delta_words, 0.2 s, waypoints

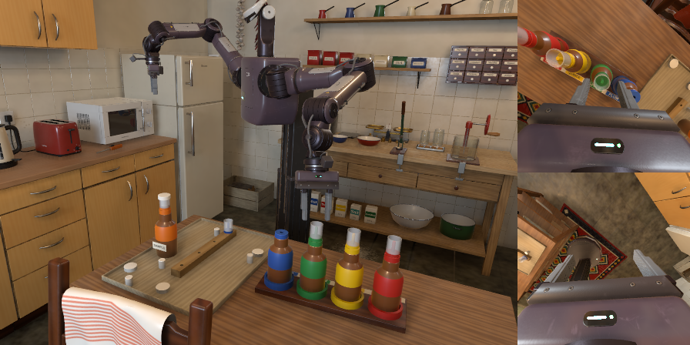R -495 150 1775, 0 100 0, -33 0 94, 110. L 165 396 903, 1 96 -29, -100 0 -4, 51. Base. Camera 646, 1 29 96, 100 -3 0

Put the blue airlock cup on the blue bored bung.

R down 1 away 1 L left 19 up 8 away 26 cw 2 B500500500
